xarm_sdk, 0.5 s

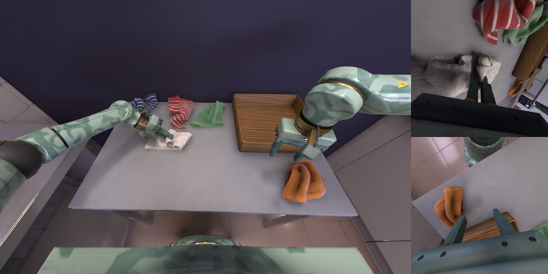R 363 -237 980, -1 0 -100, 27 96 0, 60. L 544 166 834, -1 -70 -72, 0 -72 70, 7. Base. Head 0 52. Camera 153 0 1337, 62 0 -79, 0 -100 0
right.set_servo_cartesian([363.3, -237.2, 980.2, -179.9, -0.6, 164.5])
right.set_gripper_position(461)
left.set_servo_cartesian([543.9, 165.7, 833.7, 135.7, 0.3, -0.2])
left.set_gripper_position(55)
base.move(0.0, 0.0, 0.0)
head.move(0.0, 52.0)

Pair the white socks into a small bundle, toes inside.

right.set_servo_cartesian([363.4, -237.5, 980.0, -179.9, -0.6, 164.5])
left.set_servo_cartesian([543.8, 164.9, 834.2, 135.3, 0.4, -0.3])
left.set_gripper_position(171)
base.move(0.2, 0.2, 0.0)
head.move(0.1, 52.0)
